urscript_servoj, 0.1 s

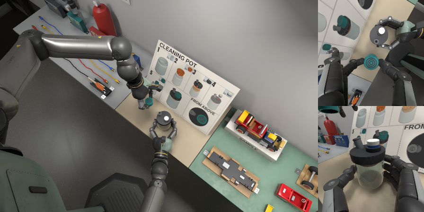R joints 9 -5 -39 54 -13 20 86, 525 195 41, 63 77 -11, 78 -63 0, 62, tips 0 -44 145, 23 36 146, 0 36 146, -23 36 146. L joints 50 59 -58 109 -78 -18 170, 496 280 180, 16 -18 -97, -76 -65 -1, 29, tips 0 25 144, 23 -84 143, 0 -22 145, -23 -79 145. Torso joints 937. Camera 346 -81 999, 20 35 -92, 84 -54 -3
servoj([0.1555, -0.0801, -0.6828, 0.9351, -0.2215, 0.3568, 1.5030]) # right
rq_move(130) # right
set_thumb([0.000, -0.044, 0.145]) # right
set_index([0.023, 0.036, 0.146]) # right
set_middle([0.000, 0.036, 0.146]) # right
set_ring([-0.023, 0.036, 0.146]) # right
servoj([0.8661, 1.0377, -1.0045, 1.8965, -1.3607, -0.3160, 2.9623]) # left
rq_move(196) # left
set_thumb([0.000, 0.025, 0.144]) # left
set_index([0.023, -0.084, 0.143]) # left
set_middle([0.000, -0.022, 0.145]) # left
set_ring([-0.023, -0.079, 0.145]) # left
set_torso([0.937])

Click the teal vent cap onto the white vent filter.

rq_move(161) # right
set_thumb([0.000, -0.015, 0.139]) # right
set_index([0.023, 0.020, 0.144]) # right
set_middle([0.000, 0.020, 0.144]) # right
set_ring([-0.023, 0.020, 0.144]) # right
servoj([1.0105, 0.9406, -1.1854, 1.8378, -1.3313, -0.2973, 2.9314]) # left
rq_move(225) # left
set_thumb([0.000, 0.001, 0.134]) # left
set_index([0.023, -0.088, 0.139]) # left
set_middle([0.000, 0.014, 0.128]) # left
set_ring([-0.023, -0.078, 0.145]) # left
